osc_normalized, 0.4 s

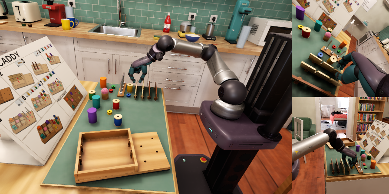R 478 -190 910, 4 0 -100, 99 -12 4, 15, tips 15 32 124, 24 62 125, 6 62 125, -10 40 66, -22 39 60. Base. Camera 551 626 1310, -13 -84 -52, -99 10 10

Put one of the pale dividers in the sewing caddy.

[0.004, 0.000, -0.055, 0.001, -0.006, 0.001, 0.69, 0.000, 0.000, 0.000, 0.000, 0.000, 0.000, 0.000, 0.000, 0.000, 0.000, 0.000, 0.000, 0.000, 0.000, 0.000, 0.000, 0.000, 0.000]
